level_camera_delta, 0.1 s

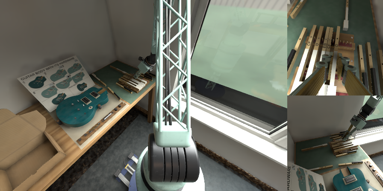R -68 646 894, -47 81 36, 60 -1 80, 11. Base. Camera 1577, 0 72 70, 100 0 0

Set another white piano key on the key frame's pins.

R500505500500500500489 B500500500
